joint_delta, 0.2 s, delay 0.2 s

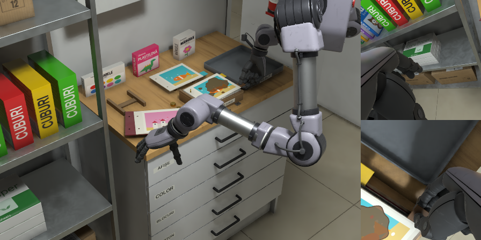R joints -32 27 112 38 -66 128, 275 -322 62, 45 69 -57, -30 -48 -82, 0, tips 16 46 120, 21 58 123, 5 58 123, -11 40 62, -27 37 57. L joints -20 23 123 14 -65 14, 382 348 179, 0 0 -100, -100 0 0, 96, tips 15 12 123, 26 -105 124, 5 -106 125, -16 -106 122, -40 -102 103. Torso joints 781. Base. Camera -60 1516 1239, 25 -77 -59, -95 -31 0

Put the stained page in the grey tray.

R459590453755680366500t502509497i500494498m500494498r500500496l500500497 L500499500499500500500 B500500500
